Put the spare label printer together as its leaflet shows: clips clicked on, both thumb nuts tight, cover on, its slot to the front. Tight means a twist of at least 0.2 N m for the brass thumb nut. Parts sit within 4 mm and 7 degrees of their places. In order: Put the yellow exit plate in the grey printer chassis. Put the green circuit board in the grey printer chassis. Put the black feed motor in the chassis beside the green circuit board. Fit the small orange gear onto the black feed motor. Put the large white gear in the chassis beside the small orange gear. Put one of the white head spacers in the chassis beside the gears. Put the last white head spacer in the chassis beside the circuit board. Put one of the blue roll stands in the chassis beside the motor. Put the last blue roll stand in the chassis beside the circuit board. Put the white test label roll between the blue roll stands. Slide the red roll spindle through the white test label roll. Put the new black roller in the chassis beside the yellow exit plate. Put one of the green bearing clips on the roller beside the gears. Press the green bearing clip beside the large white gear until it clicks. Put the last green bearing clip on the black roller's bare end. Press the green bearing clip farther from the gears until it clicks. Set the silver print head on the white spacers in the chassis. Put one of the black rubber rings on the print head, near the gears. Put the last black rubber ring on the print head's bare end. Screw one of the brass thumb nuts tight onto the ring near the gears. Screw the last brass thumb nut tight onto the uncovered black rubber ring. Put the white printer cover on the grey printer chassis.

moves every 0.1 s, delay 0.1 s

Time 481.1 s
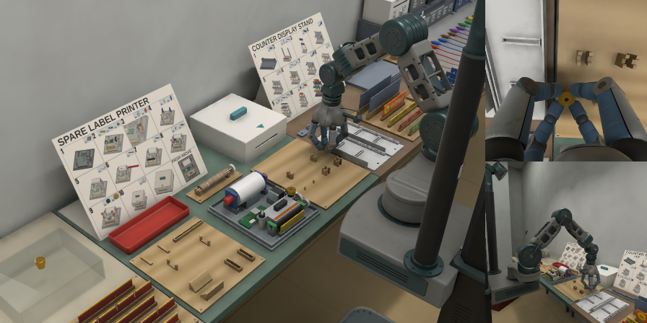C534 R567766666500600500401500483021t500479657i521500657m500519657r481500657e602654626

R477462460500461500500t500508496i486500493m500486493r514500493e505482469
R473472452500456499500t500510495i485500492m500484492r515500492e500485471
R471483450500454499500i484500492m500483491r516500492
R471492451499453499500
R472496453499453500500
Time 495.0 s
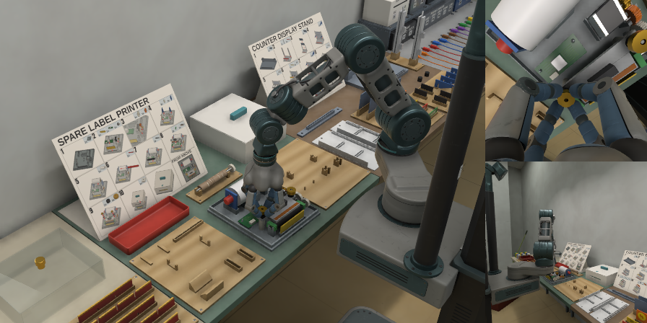C534 R513759574500600500571500430020t500480656i520500656m500519656r481500656e567648589

R501499500500553500500
R501499500500553500500
R501499500500553500500
R501499500500553500500
R501499500500553500500
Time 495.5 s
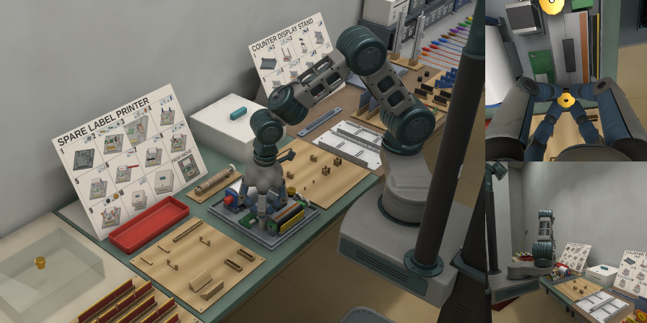C534 R513759574500600500482500402019t500480656i520500656m500518656r481500656e568649589

R501499500500553500500e504502500
R501499500500553500500
R501499499499553500500
R501499499499553500500
R501499499500553500500e503503499
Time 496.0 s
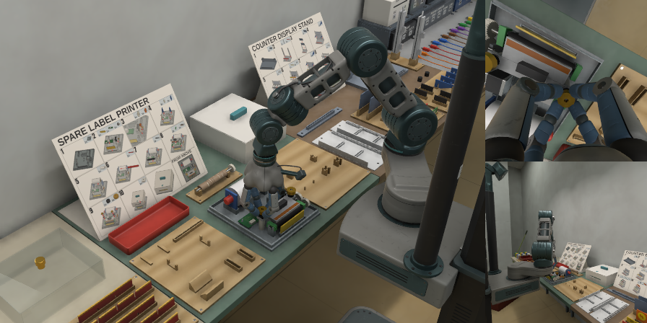C534 R513759574500600500408500460019t500480656i520500656m500519656r481500656e569650589

R501499499500553500500
R501499499500553500500
R501499499499552500500
R501499499499552500500
R501499499500553501500e504503499
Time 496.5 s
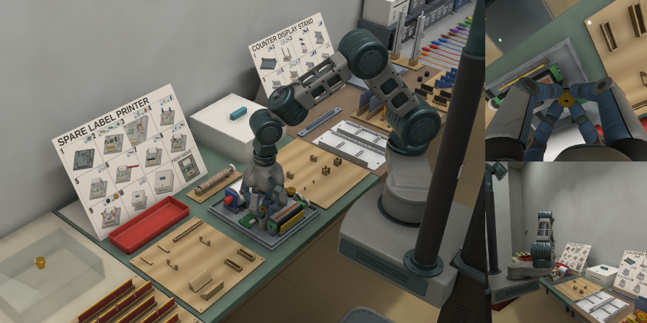C534 R513759575500600500415500553019t500480656i520500656m500519656r482500656e570651589

R501499499500553500500
R500499499500553500500t500519490i472499483m499472482r530499481
R500499499500553500500i472499483m499472482r530499481
R500499499500553501500i472499483m499472482r530499481
R500499499500553501500i472499483m499472482r530499481e505505498
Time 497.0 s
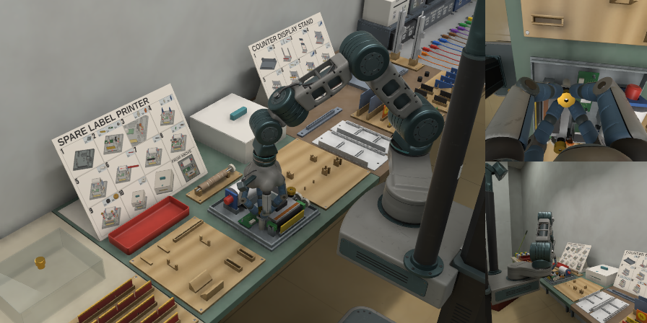C534 R513759574501600501496499600019t500480656i520500656m500519656r482500656e570652588

R500499499500553501500i472499483m499472482r530499481
R500499499500553501500i472499483m498472482r530499481
R500499499500552500500i472499483m498472482r530499481
R500499500500549500500i472499483m498472482r530499481
R500499500500532500500i472499483m498472482r530499481
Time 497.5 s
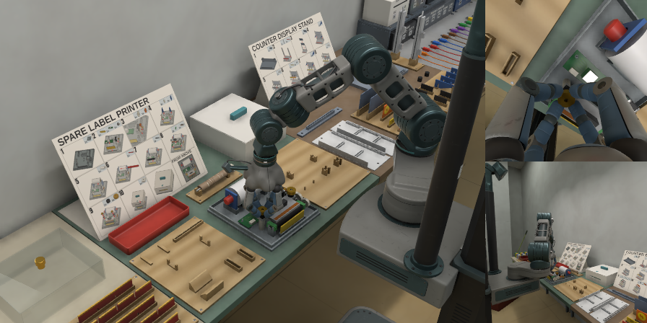C534 R513759574501600501579499561019t500480656i520500656m500519656r482500656e572654588

Ri472499483m498472482r530499481
Ri472499483m498472482r530499481
Ri472499483m498472482r530499481
Ri472499483m498472482r530499481
Ri472499483m498472482r530499481
Ri472499483m498472482r530499481
R500498500i472499483m498472482r530499481
Ri472499483m498472482r530499481
Ri472499483m498472482r530499481
Ri472499483m498472482r530499481
Ri472499483m498472482r530499481
Rt500510496i485499493m499485492r516499492
R500498500500499501500t500499500i501500500m500499500r501500500
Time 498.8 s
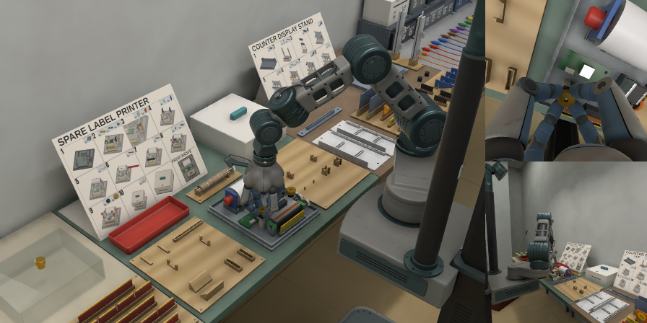C534 R513759574501600500589499545020t500480656i520500657m500519656r482500657e572654588

R500498500500486501500t500498500i502500500m500502500r498500500
R500499500500464500500t500497500i503500500m500503500r497500500
R500500500500449499500i502500499m500502499r498500499e499498501
R500500500500444499500
R500500500500443500500
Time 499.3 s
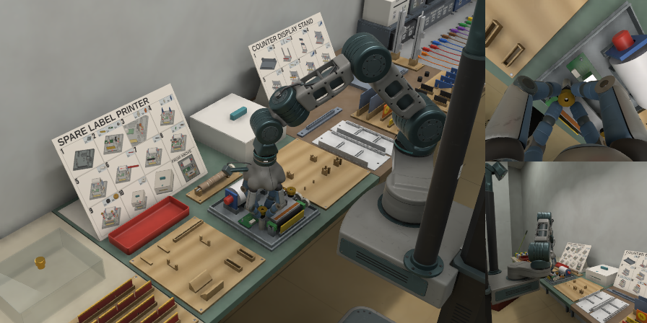C534 R513759574500600500553500585027t500477657i524500657m500523656r478500657e572653588

R500500500500442500500t500499500i501500500m500502500r497500500
R501500500500443500500i501500501m500502501e500499500
R500500500500443500500
R500500500500443500500t500499501m500501501
R500500500500443499500i501500500m500501500
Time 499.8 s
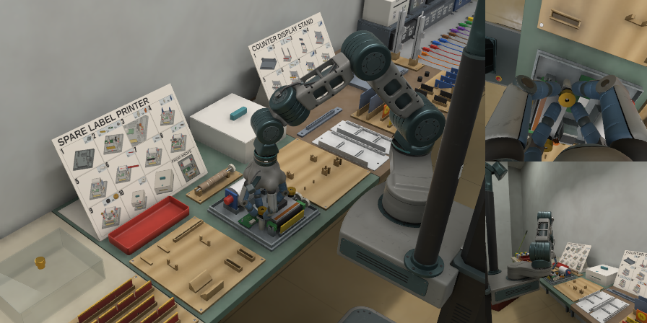C534 R513758574500600500453500588030t500476657i525500657m500525657r475500657e571652588

R500500500500443499500t500499500i501500500m500501500r499500500
R500500500500443500500t500499500r499500501e499500500
R500500500500443500500
R501500500500443500500
R500500500500443500500
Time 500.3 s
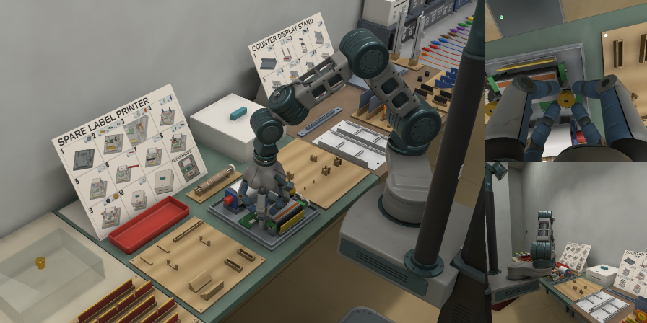C534 R513758574500600500400500504033t500474657i526500657m500526657r474500657e570651589

R500500500501443500500
R500500500501443500500
R500500500500444500500e500500500
R500500500500444499500
R500499500500443500500
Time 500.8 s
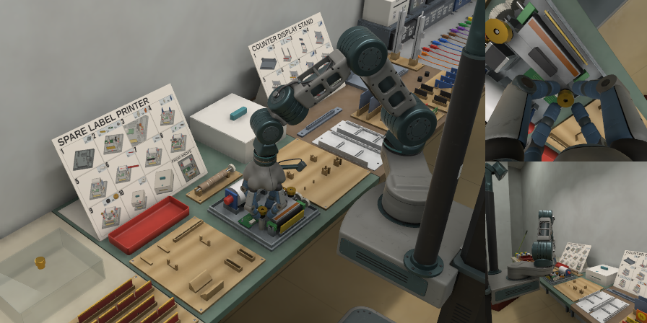C534 R513759574500600500446500416033t500474657i526500657m500526657r474500658e569649589

R499500500500443500500
R500500500500443500500
R501500500500443500500e500500500
R500500500501443500500
R500500500501443500500
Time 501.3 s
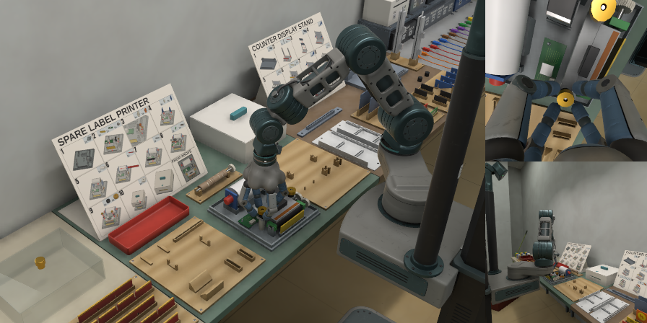C534 R513759574500600500546500411033t500474657i526500657m500526657r474500658e568649589

R500500500500443500500
R500500500500443500500
R500500500500443500500e501500500
R500499500500456500500
R501499500500478500500
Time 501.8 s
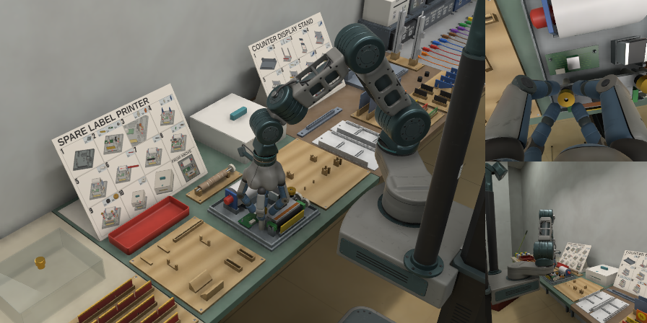C534 R513759574500600500600500494033t500474657i526500657m500526657r474500658e567648589

hold
hold
hold
R499500500500500500500
Rt500505500i496500500m500496500r505500500
R500500500500501500500
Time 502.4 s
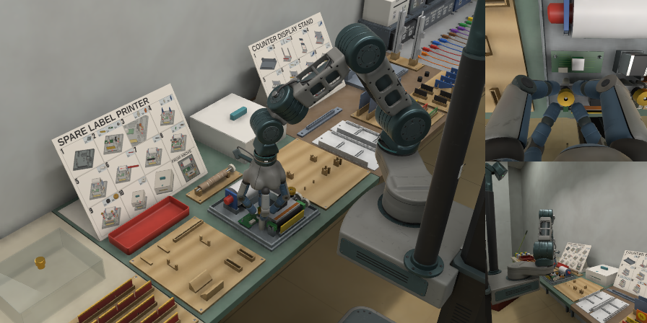C534 R513758574500600500600500505033t500474657i526500657m500526657r474500658e567648589

R501500500500502500500t500505500i496500500m500496500r505500500
R501500500500503500500i496500500m500496500r506500500
R500500500500507500500t500500499i501500500m500496500
R500500500500523500500t500505498i494500498m500495498r506500497
R500501500500541500500t500513494i482500491m500483491r518500490
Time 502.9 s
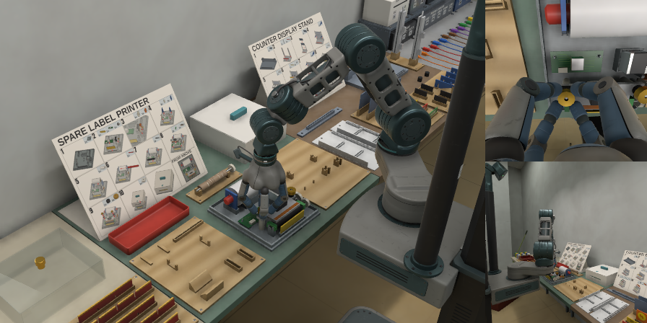C534 R513758574500600500600500499025t500478658i523500658m500521658r480500659e567648589

R500501501500551500500t500520490i472500484m500474484r527500483
R501500501500553500500t500522488i468500480m500470481r531500480
R501500501500554500500e503503500
R501499501500553500500r529500481
R501499501500553500500
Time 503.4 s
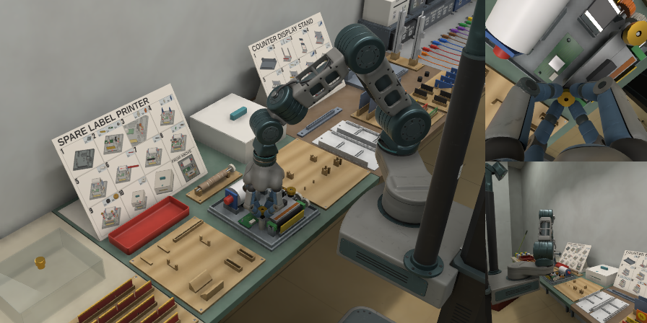C534 R513759574500600500564500423020t500480657i521500657m500519656r482500657e568648589

R501499500500553500500r530500481
R502499500500553500500
R502499500500553500500e504504499
R502499500500553499500
R502499500500553500500
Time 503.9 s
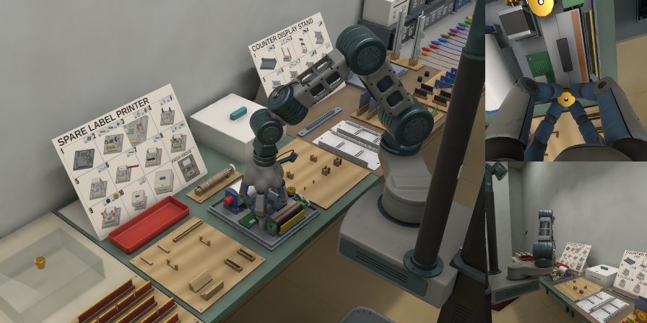C534 R513759574500600501473500404020t500480657i521500657m500519656r482500657e568649589

R502499500500553500500
R502499499499553500500
R502499499499552500500
R502499499500552500500e503503499
R501499499500553500500
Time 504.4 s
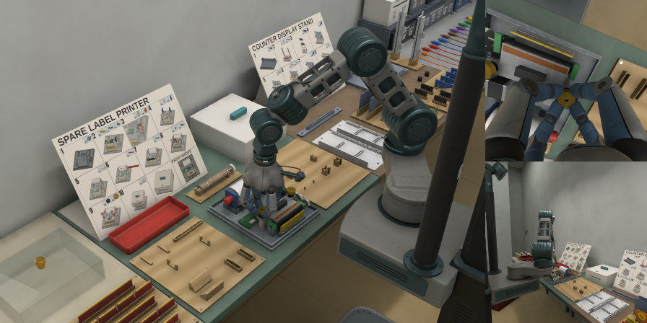C534 R513759575500600500405500468020t500480657i521500657m500519657r482500657e569650589

R501499499500553500500
R501499499499553500500
R501499498499553500500
R501499498500552500500e504505498
R500499498500552500500
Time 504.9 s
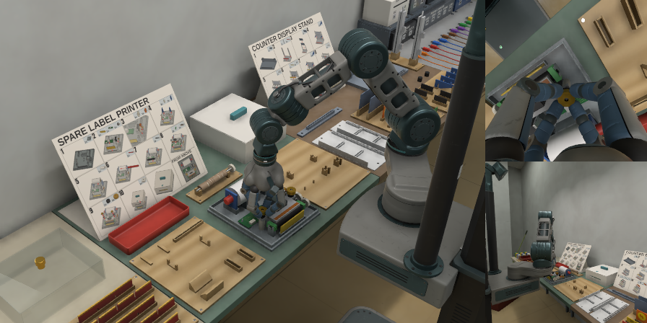C534 R513759575500600500421500561020t500481657i521500657m500519657r482500657e570651589

R500499499500553501500
R500499499500553501500
R500499499500553501500
R500499499500553500500
R500499499500553500500
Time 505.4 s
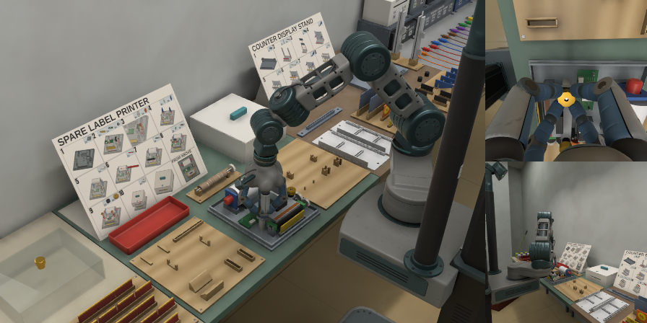C534 R513759574500600501505499600020t500480657i521500657m500519657r482500657e571652588

R500499499500553500500e504503499
R500499499500553501500
R500499500500549501500
R500499500500531500500
R500499500500512500500
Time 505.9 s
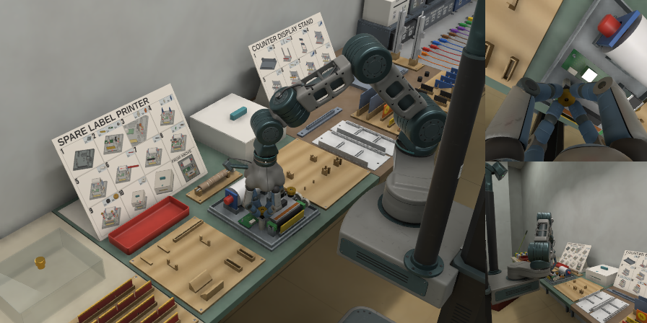C534 R513759574500600500587500549020t500480657i521500657m500519657r482500657e572654588

hold
Rt500520489i469499481m501471481r530499481
Rt500515493i476499487m501477487r523499487
R500499500500499500500t500505498i492500496m500492496r508500496
R500499500500494500500t500499500i501500500m500501500r499500500
R500500500500475500500t500497500i503500500m500503500r497500500
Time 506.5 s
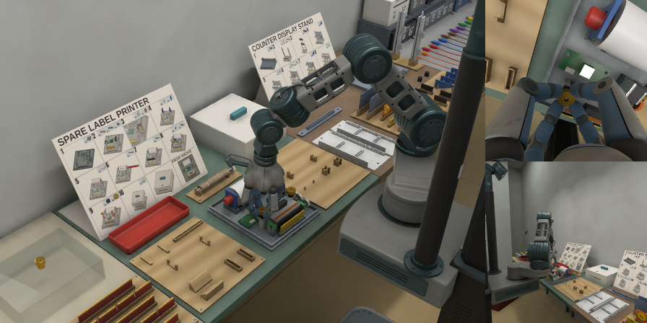C534 R513759574500600500589500546022t500479657i522500657m500520657r481500657e572654588

R500500500500455500500t500496500i503500500m500504500r496500500e500500500
R500500500500445500500
R500500500500443500500r496500500
R500500501500443499500t500499500m500502500r497500500
R500500500500443499500t500499500i501500500
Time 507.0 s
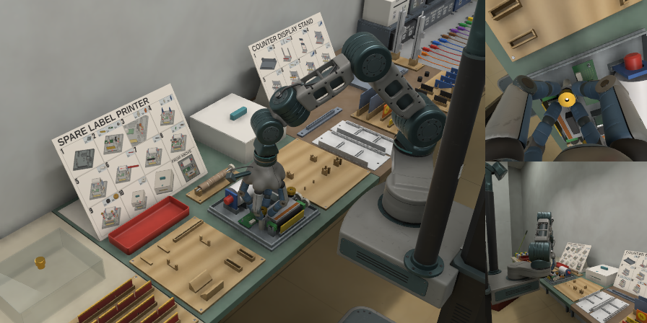C534 R513759574500600500524500597030t500475657i525500657m500524657r476500657e571653588

R500500500500443500500e499500500
R500500500500443500500t500499500r499500500
R501500500500443500500
R500500500500443500500
R500500500500443500500
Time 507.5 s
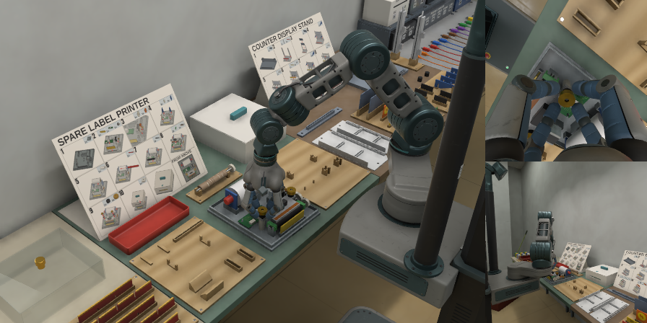C534 R513759574500600500421500561033t500474657i526500657m500526657r474500657e570651589

R500499500500443500500
R500500500500443500500e499500500
R500500500501443500500
R500500500501443500500
R500500500500443499500
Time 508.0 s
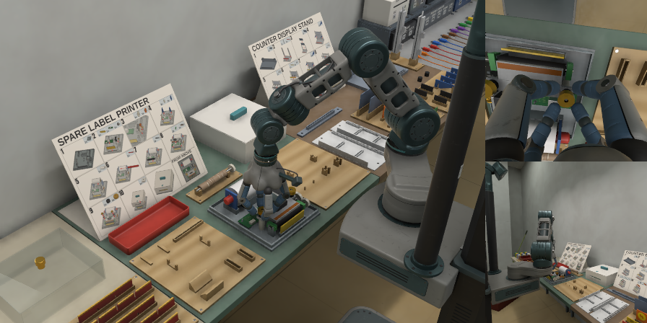C534 R513759574500600500407500462033t500474657i526500657m500526657r474500657e569650589

R500500500500444499500
R500500500500444500500e500500500
R500500500500443500500
R500500500500443500500
R500500500500443500500
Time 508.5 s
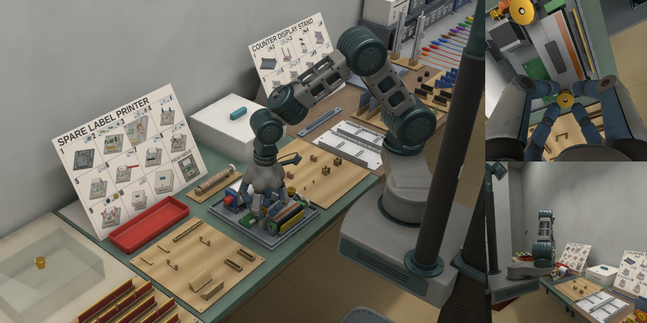C534 R513759574500600500476500403033t500474657i526500657m500526657r474500657e568650589

R500500500500443500500
R500500500500443500500
R500499500500443500500e501499500
R500500500501443500500
R501500500500443500500
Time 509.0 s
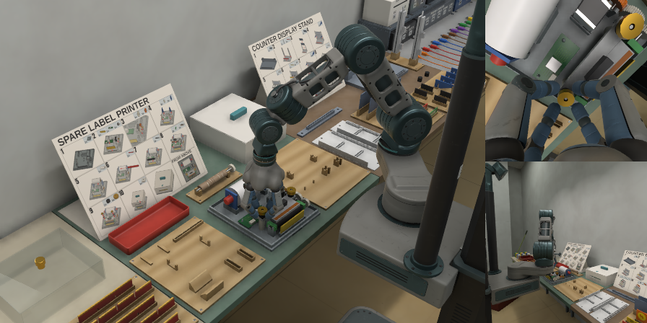C534 R513759574500600500579500438033t500474657i526500657m500526657r474500657e567648589

R500500500500443500500
R500500500500447500500
R500500500500466501500
hold
hold
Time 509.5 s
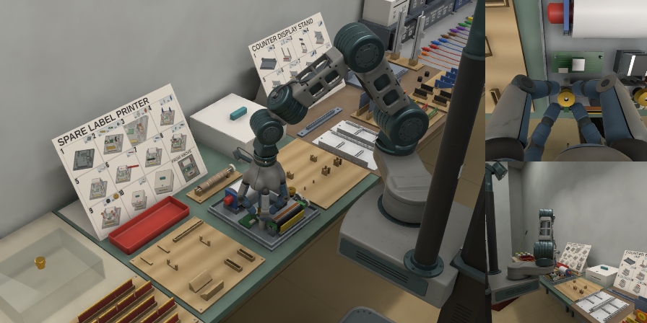C534 R513759574500600500600500505033t500474657i526500657m500526657r474500657e567647589

R500499500
Rt500505500i496500500m500496500r505500500
R500500500500501500500
R500500500500502500500t500505500i495500500r505500500
R500500500500503500500t500505500i495500500m500496500r505500500e503502500
R500500500500506500500t500499500i495500500r505500500e503502500
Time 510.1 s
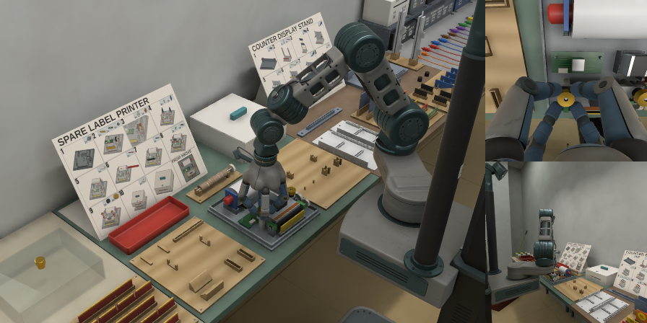C534 R513759574500600500600500504025t500478657i522500657m500522657r478500657e567647589

R501500500500523500500t500499500i501500500m500496501r501500500
R500501500500542499500t500509496i488500494m500490495r511500494
R500500500500551500500t500518492i477500487m500480489r523500487
R500500500500553500500t500523487i468500480m500471481r531500480
R500500500500553500500e503503500
